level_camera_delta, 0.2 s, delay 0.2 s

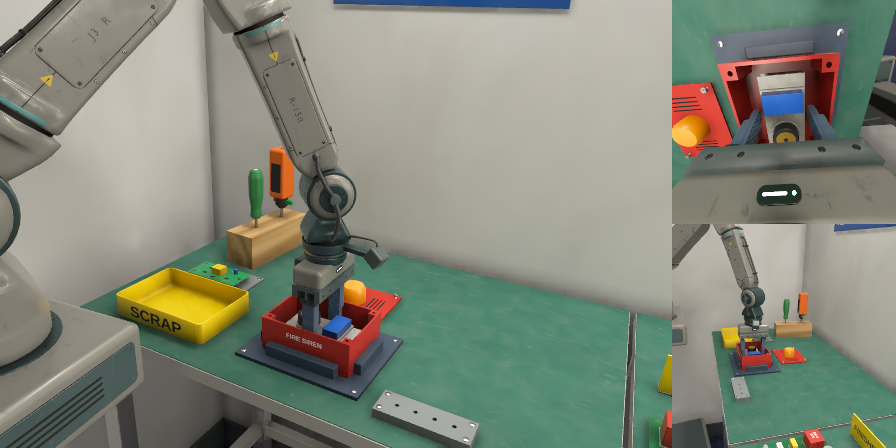R -4 447 727, 0 100 1, -47 1 -88, 65. Base. Camera 486, 1 35 94, 100 -4 0

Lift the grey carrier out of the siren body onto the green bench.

R500500500500500500458 B500500500
